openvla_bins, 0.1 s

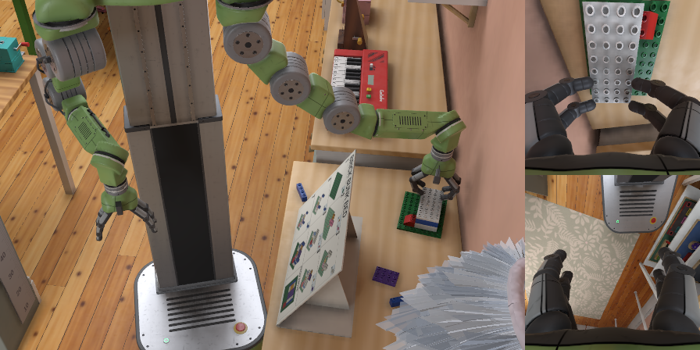R -370 144 1723, 2 74 68, 98 -14 12, 126, tips 18 -74 147, 18 74 147, -18 74 147, -18 -74 147. L 505 54 1878, 1 74 68, -95 -21 24, 48, tips 19 31 132, 18 -32 132, -18 -32 132, -18 32 131. Base. Camera 2109, -2 -73 -68

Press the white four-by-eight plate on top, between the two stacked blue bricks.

128 128 128 128 128 128 255 128 128 128 128 128 128 128 128 128 128 128 128 128 128 128 128 128 128 88 128 128 128 128 129 128 128 129 128 128 127 128 128 128 128
